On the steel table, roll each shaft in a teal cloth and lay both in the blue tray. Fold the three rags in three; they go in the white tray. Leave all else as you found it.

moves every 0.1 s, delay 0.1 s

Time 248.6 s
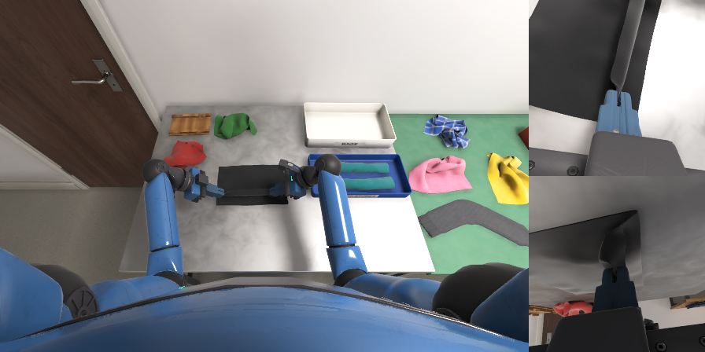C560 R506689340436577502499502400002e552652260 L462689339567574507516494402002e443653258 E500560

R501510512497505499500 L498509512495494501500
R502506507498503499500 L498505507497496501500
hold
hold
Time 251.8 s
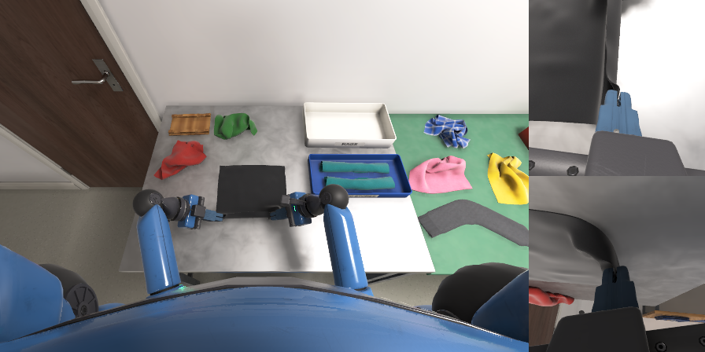C560 R507688317436577506515521403002e555653235 L463688316566574510494518402002e449653235 E500560

R501503512494503499500 L498503512493495499500
R500503514494504499500 L498503514493494499500
R500502514495505500500 L499502514493494500500
R501502513496505500500 L499501514494494500500
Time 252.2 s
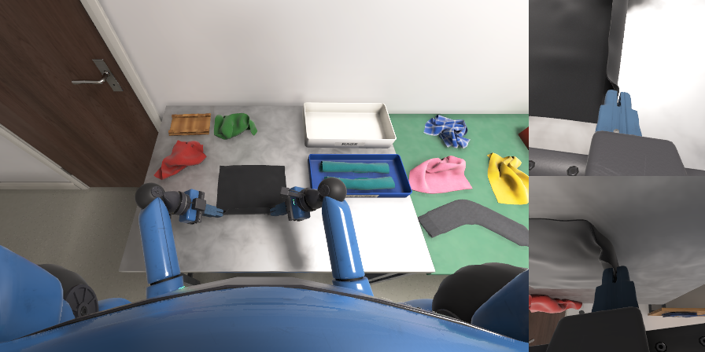C560 R507689322436577503511513401002e554654241 L463689321567574508501509400002e447654240 E500560

R501502513497504499500 L499501514494494500500
R501502514496504499500 L499502514494493500500
R501502515496505500500 L498502515494493500500
R501502515497505500500 L498502515494493500500
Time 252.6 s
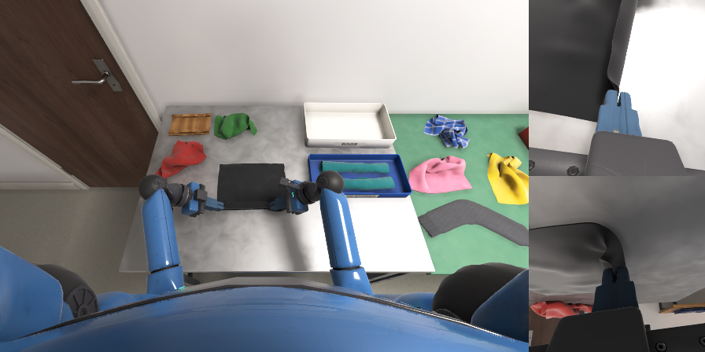C560 R506690328436577502505507400002e553654248 L463690327567574507510500400002e445654247 E500560

R501502515497504499500 L499502514494493500500
R501501513497504499500 L499501512495494500500
R501501510497504500500 L499501510496495500500
R501501507 L499501507497496500500
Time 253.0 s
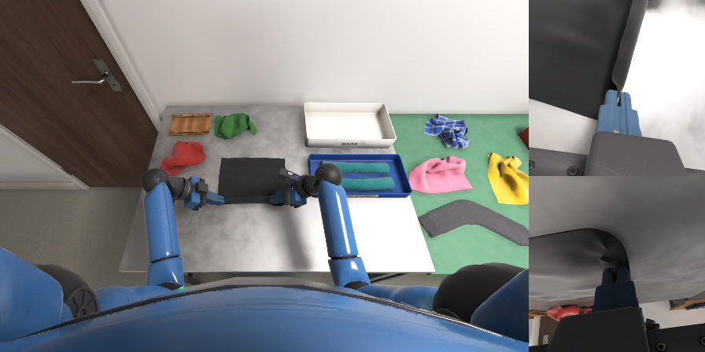C560 R506691333436577503499503400002e553653253 L462691332567574507518492402002e444653252 E500560

R501500504
hold
hold
R501493502497504499500 L499493503497497500500
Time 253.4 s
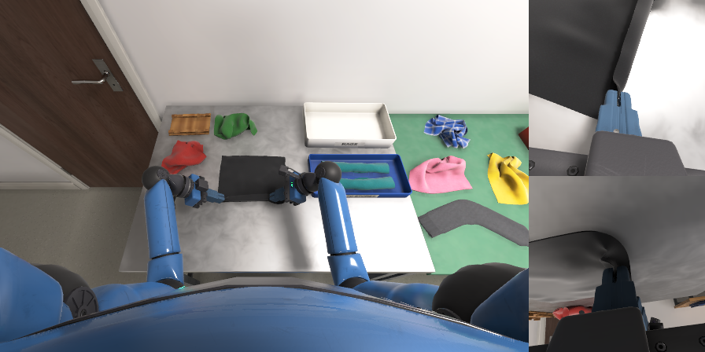C560 R506691335436576503496501400002e553653255 L462691334567574507522489403002e444653253 E500560

R501487504494507499500 L500486505495494500500
R501484506493509500500 L500483507494493500500
R501483508492510500500 L499484508492493500500
R501485509491509500500 L499485510491493500500
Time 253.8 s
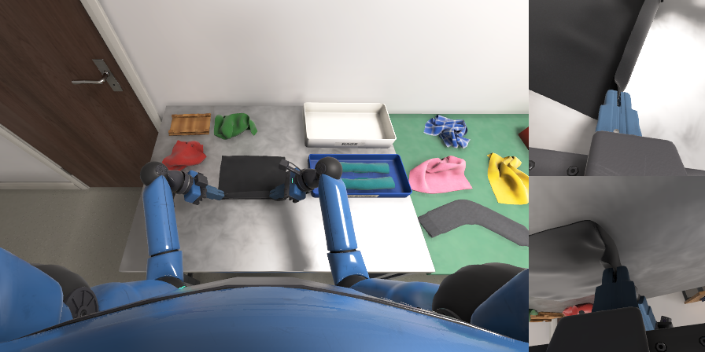C560 R506687337436577503488494401002e553653256 L462686336567574507529483406002e443653255 E500560

R500488510490508500500 L499487512491493500500
R500490513489509500500 L499489514490493500500
R501492514489509499500 L499492515490493500500
R501496515490509499500 L499496517491492500500
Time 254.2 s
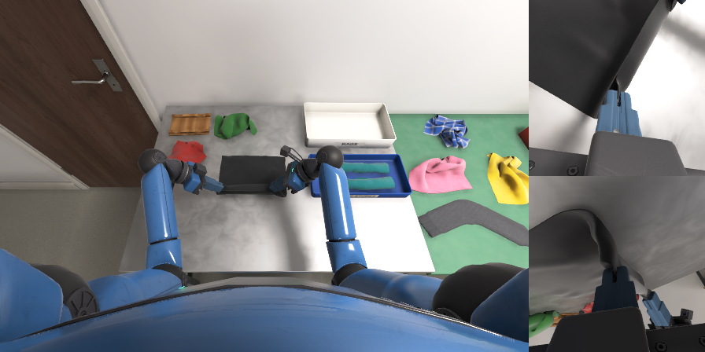C560 R506681341436577501476481405002e552652264 L462681340566575504537472411002e442652263 E500560

R500500516491509500500 L499500517491492500500
R500503516492509500500 L499503517492492500500
R501504514493508499500 L499504515494493500500
R501502508496505499500 L499502508497496500500
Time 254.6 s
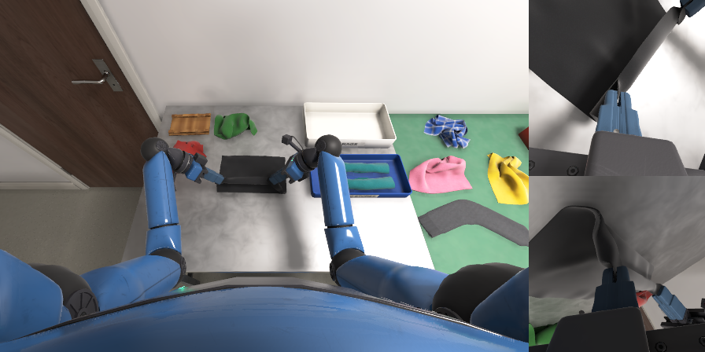C560 R506681348436577498462466414002e551650271 L462681349567575501548459422002e440650271 E500560

R500500502 L500500502
hold
hold
hold
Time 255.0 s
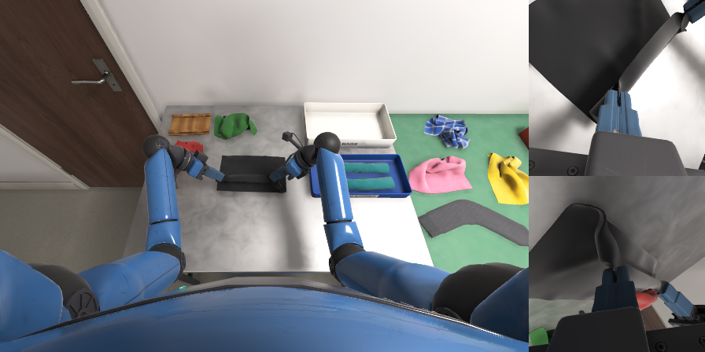C560 R506681351436577498458463417002e551649273 L462681351567574502550457425002e440649272 E500560

hold
R500504498499501500500 L499504500498498500500
R500508496498502501500 L499507500497496500500
R500509497497503501500 L500509500497495500500
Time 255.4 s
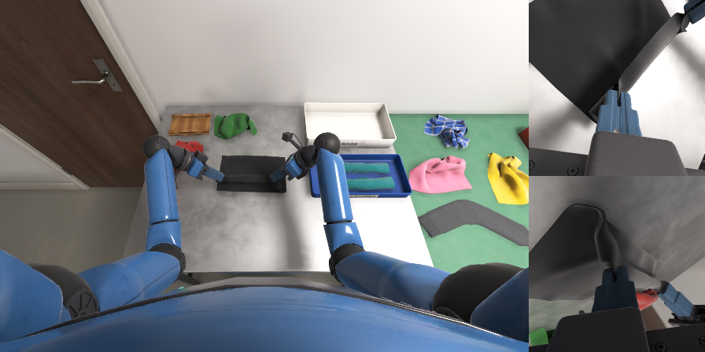C560 R506682350436577498458463417002e551649273 L462682351567574502550457425002e440649272 E500560

R501509499497504500500 L500509501496495500500
R501510501496505500500 L500508503495495500500
R501509503496505500500 L499507505496495500500
L499504504
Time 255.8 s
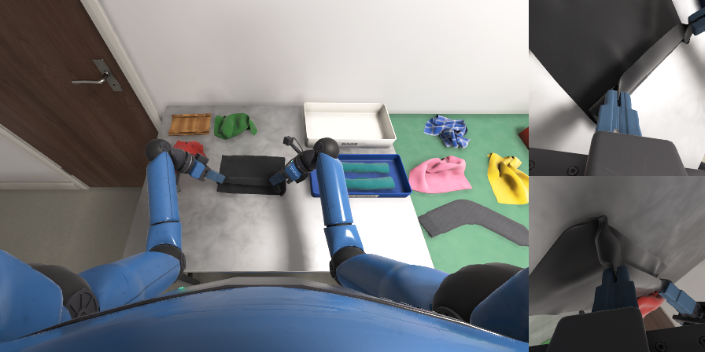C560 R506686350435576498453458422002e551650272 L462686352567574502556451433002e440649273 E500560

R500501501
hold
hold
hold
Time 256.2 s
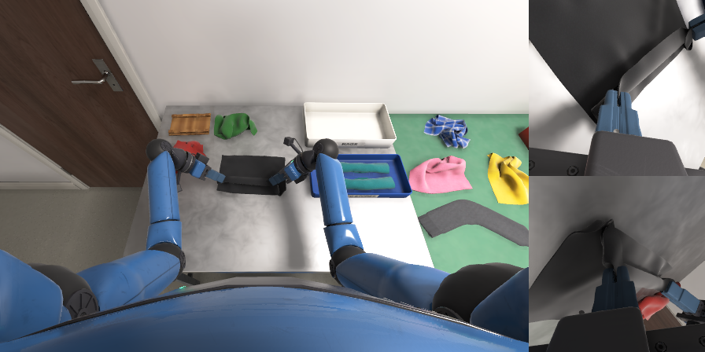C561 R506688350435576498451457424002e551650272 L462687352567574502558450435002e440649273 E500560

hold
R501499501500500499515 L500500500
R502498501500500499518
R502498501
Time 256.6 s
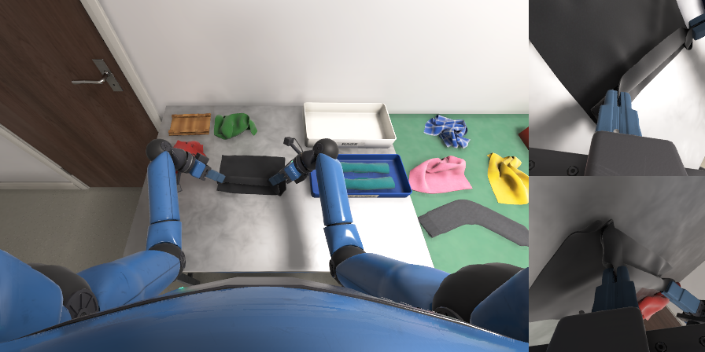C560 R506688350436577498451457424002e551650272 L462687352567574502558450435002e440649273 E500560

R502498501499501500526
R502498502
R502498502500500500507
R502499502
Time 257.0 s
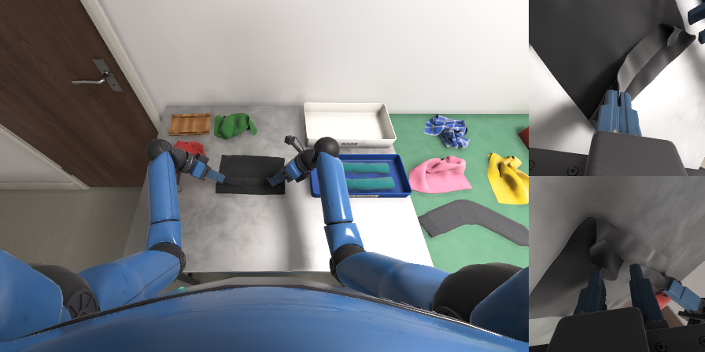C560 R507687351436577498451457425028e551649273 L462687352567574502558450435002e440649273 E500560

R502499502
hold
hold
R500500500
